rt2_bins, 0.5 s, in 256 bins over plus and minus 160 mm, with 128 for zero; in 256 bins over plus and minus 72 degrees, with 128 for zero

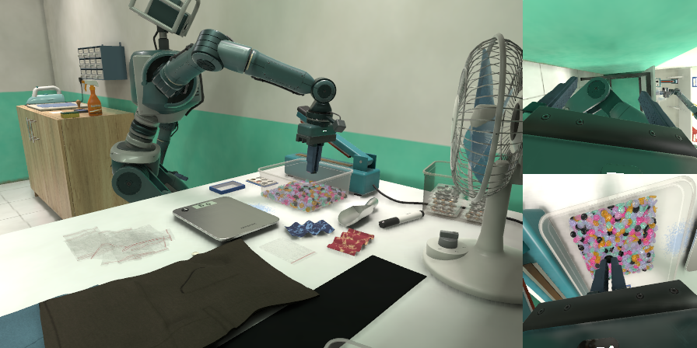R 422 -569 835, -8 5 -100, -86 -51 4, 7. L 78 344 513, 80 -57 -18, -8 -41 91, 110. Base. Camera 86 -1528 1103, 19 94 -27, 98 -20 -1

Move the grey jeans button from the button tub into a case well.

0 105 167 159 131 125 128 255 128 128 128 128 128 128 0 128 128 128
